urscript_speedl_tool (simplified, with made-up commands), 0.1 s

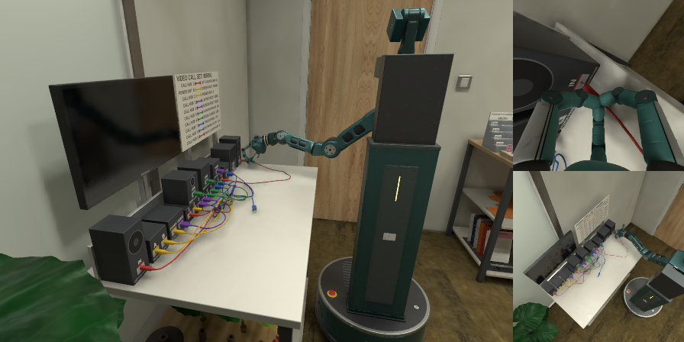R -62 507 1517, -59 80 13, 78 60 -18, 0, tips 0 -6 134, 9 5 138, -8 5 138. Base. Camera 535, 0 35 94, 100 1 0

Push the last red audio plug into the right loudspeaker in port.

speedl(in_tool([-0.004, -0.017, 0.013, 0.00, 0.00, 0.00]), a=5)
rq_move(244)
set_thumb([0.000, 0.000, 0.000])
set_index([0.000, 0.000, 0.000])
set_middle([0.010, -0.010, 0.000])
set_base([0.000, 0.000, 0.00])
